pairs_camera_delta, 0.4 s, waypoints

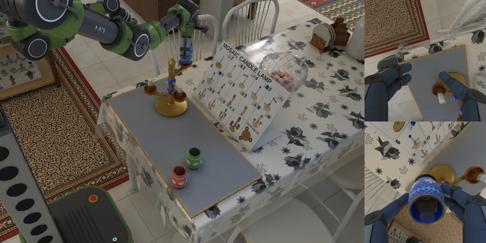R 17 -305 1482, -4 70 72, -13 71 -69, 50, tips 0 -34 145, 12 34 147, -12 33 146. L -234 -318 1550, -4 70 72, 98 -12 17, 50, tips 0 34 146, 12 -33 146, -12 -33 147. Base. Camera 1892, 3 -69 -72

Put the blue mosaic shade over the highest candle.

R: position x=-1 y=+10 z=+9 rotation rx=+0.1 ry=+0.1 rz=+0.0 grip=-15 thumb thumb_x=+0 thumb_y=+11 thumb_z=-2 index index_x=+0 index_y=-10 index_z=-2 middle middle_x=+0 middle_y=-10 middle_z=-2 | L: position x=+0 y=+0 z=+0 grip=+1 thumb thumb_x=+0 thumb_y=+0 thumb_z=+0 index index_x=+0 index_y=+0 index_z=+0 middle middle_x=+0 middle_y=-1 middle_z=+0
